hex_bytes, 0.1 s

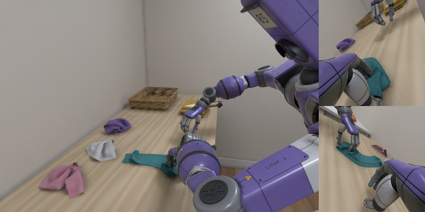R 149 464 1008, -18 98 -11, -83 -21 -52, 28, tips 15 25 124, 21 68 125, 4 69 125, -12 69 122. L 68 513 745, -5 99 12, 36 13 -93, 56, tips 15 -11 124, 21 -82 125, 4 -82 125, -12 -82 122. Base. Camera 1333, -1 30 95, 100 3 0

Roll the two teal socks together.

800800800800800800B558008008008008008008008008008008008008047EE7FD80E7FE8007DD8017F180080081E80080081E80180081E800800800800
